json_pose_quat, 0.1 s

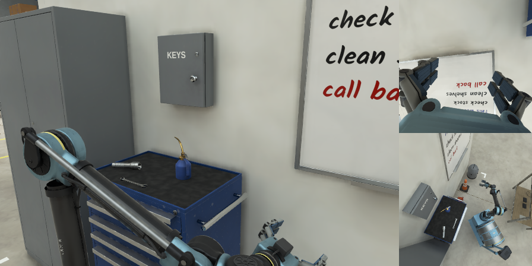R 834 -94 109, 78 61 -16, -53 77 35, 120. Camera 483 -720 577, 14 96 -25, 99 -15 -1
{"arm": {"position": [0.834, -0.094, 0.109], "rotation": [0.566, -0.114, 0.753, 0.317], "gripper": 0.120}}

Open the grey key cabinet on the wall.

{"arm": {"position": [0.834, -0.094, 0.108], "gripper": 0.080}}
